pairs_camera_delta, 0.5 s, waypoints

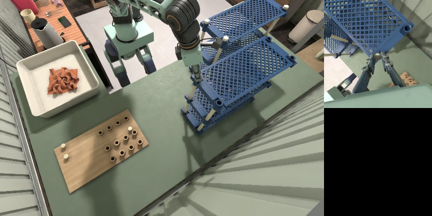R 145 -137 652, 33 37 87, 3 92 -40, 22. Base. Camera 1738, 1 -41 -91

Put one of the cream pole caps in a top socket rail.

position x=+0 y=+1 z=+2 rotation rx=+0.2 ry=-0.4 rz=+0.2 grip=+16 | base forward=+0 left=+0 turn_left=+0.0
